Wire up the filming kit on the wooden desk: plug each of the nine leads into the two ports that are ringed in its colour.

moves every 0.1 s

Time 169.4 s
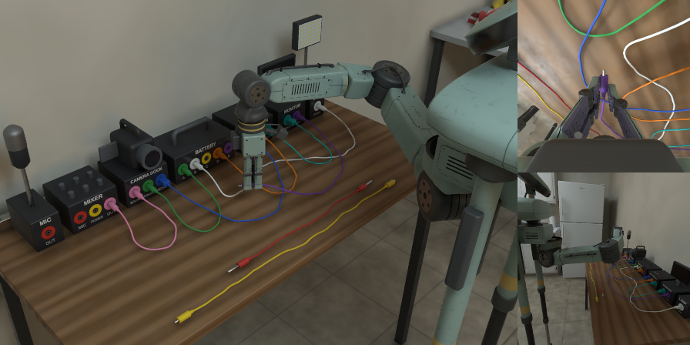C533 R499706555500600499488501599013e582659587

R502500535501518500500
R500501534500518500500
R499502535500518500500
R499504535500518500500e507498501
R498504535501518500500
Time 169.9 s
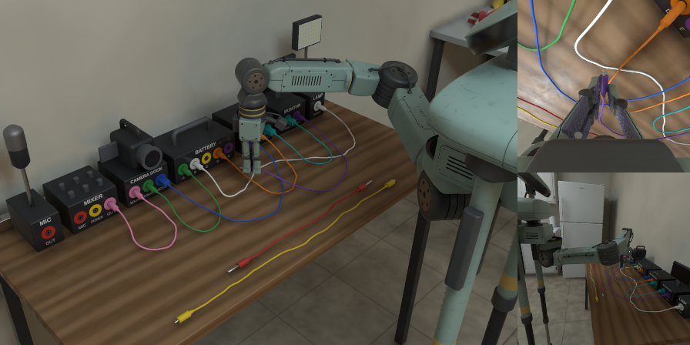C533 R499707574500600499521501598013e587659588

R496504535501519500500
R495506535501519500500
R493508533500518501500
R490508532500518501500e493502499
R488509530501519500500
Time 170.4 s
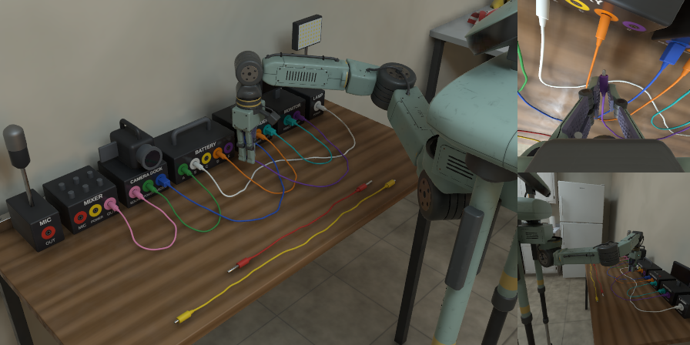C533 R496711592500600499552501585013e586661588

R487509526501518500500
R489507518501515500500
R491505511501512500500
R495503505501507500500
hold
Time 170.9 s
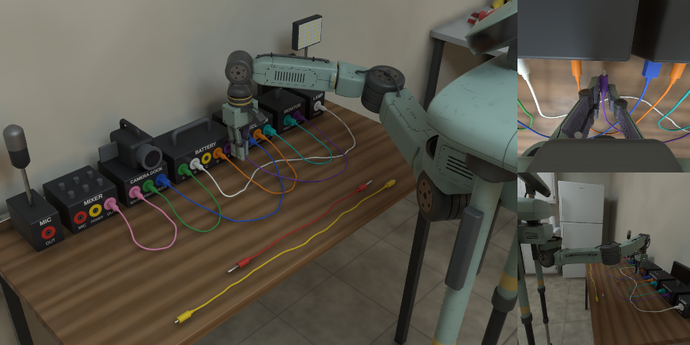C533 R491714601501600500572500570013e580662587

R500500500500500501500
hold
hold
R499500501
R497500503
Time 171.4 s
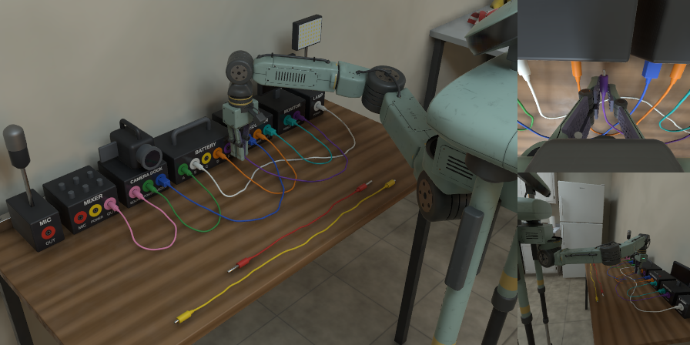C533 R491714601500600500572500569013e580662587

R496500504
R496500504
R496500504
R496500504
R496500504
